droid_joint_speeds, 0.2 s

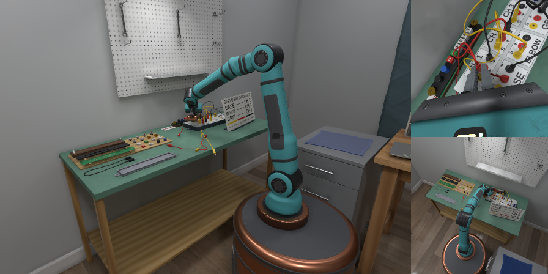R joints -4 9 110 -53 45 -92, 799 -69 827, 44 -53 -72, -77 -64 0, 10. Base. Camera -418 1000 1252, 68 -65 -34, -70 -72 -2

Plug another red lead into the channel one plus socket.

[-0.05, 0.01, -0.03, 0.01, 0.04, 0.01, 1.00, 0.000, 0.000, 0.00]
